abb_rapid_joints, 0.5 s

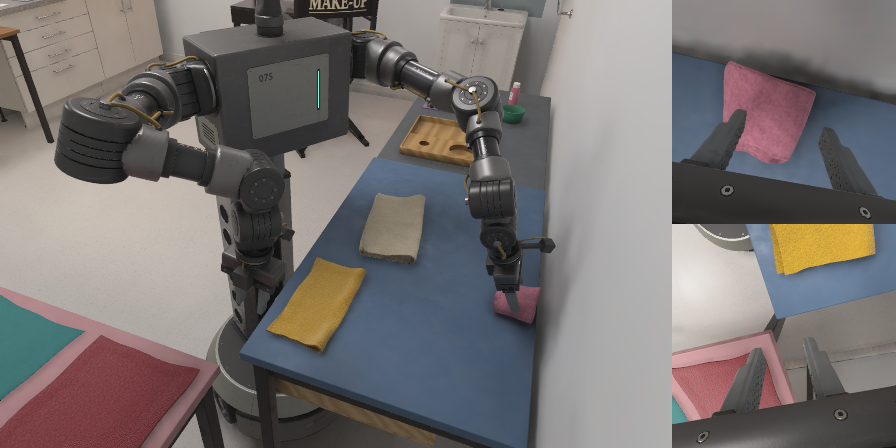R joints 107 37 -120 118 -72 9 -132, 437 -288 978, -12 -7 -99, 86 48 -14, 38. L joints 90 7 -126 57 -68 -3 -4, 677 257 894, 21 35 -91, 57 -81 -18, 72. Torso joints 790. Base. Camera 1080 -565 1668, -65 48 -59, 59 81 2
T_ROB_R: MoveAbsJ [106.9,36.8,-120.0,118.1,-71.9,8.5,-131.6], vmax, fine, tool0;
T_ROB_R: g_MoveTo 38.1;
T_ROB_L: MoveAbsJ [90.3,7.1,-126.0,56.6,-68.5,-3.0,-3.6], vmax, fine, tool0;
T_ROB_L: g_MoveTo 72.0;
Set_torso [789.6];
Set_base [0.0,0.0,0.0];

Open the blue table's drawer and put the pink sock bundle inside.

T_ROB_R: MoveAbsJ [106.9,36.8,-120.0,117.8,-71.9,8.6,-131.7], vmax, fine, tool0;
T_ROB_L: MoveAbsJ [83.0,4.8,-125.3,46.8,-65.4,-4.8,-7.3], vmax, fine, tool0;
T_ROB_L: g_MoveTo 32.0;
